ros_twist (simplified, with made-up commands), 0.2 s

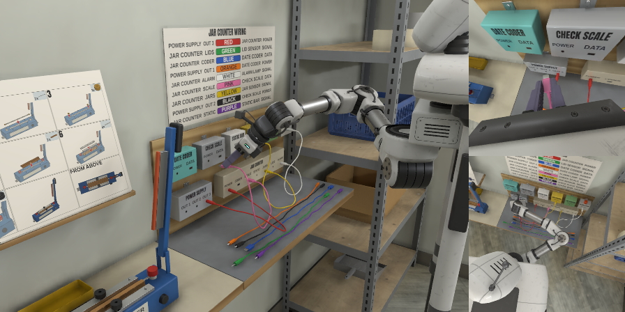R 751 71 241, 69 17 -71, 24 -97 0, 15. Base. Camera 174 1096 654, 45 -83 -32, -88 -47 -1

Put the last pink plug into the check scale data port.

twist: {linear: {x: 0.035, y: -0.188, z: 0.025}, angular: {x: 0.04, y: -0.02, z: -0.67}}
gripper: {position: 0.000}
cmd_vel: {linear: {x: 0.000, y: 0.000}, angular: {z: 0.00}}
